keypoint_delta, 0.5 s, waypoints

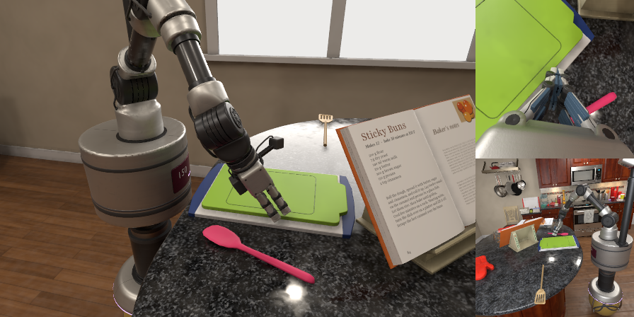R 86 451 620, 49 86 14, 28 0 -96, 0. Camera 503, -1 45 89, 100 1 0

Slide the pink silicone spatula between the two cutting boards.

R497521499506497501506497501
